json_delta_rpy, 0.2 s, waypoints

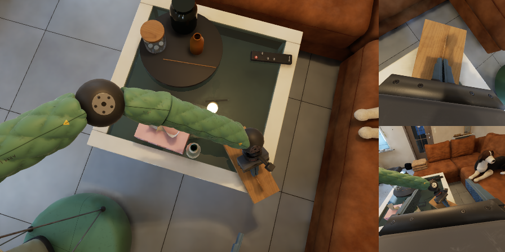R 785 -189 864, 78 59 -19, 61 -79 8, 110. L 945 -72 505, -3 -59 -81, -100 4 1, 2. Camera 717 62 1481, 9 16 -98, 88 -48 0

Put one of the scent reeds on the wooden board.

{"right": {"position": {"x": -0.2, "y": -0.4, "z": 0.1}, "rotation": {"roll": -0.1, "pitch": -0.1, "yaw": 0.0}}, "left": {"position": {"x": -0.2, "y": -1.4, "z": -4.7}, "rotation": {"roll": -0.2, "pitch": -0.2, "yaw": -0.2}, "grip": 0.00}}
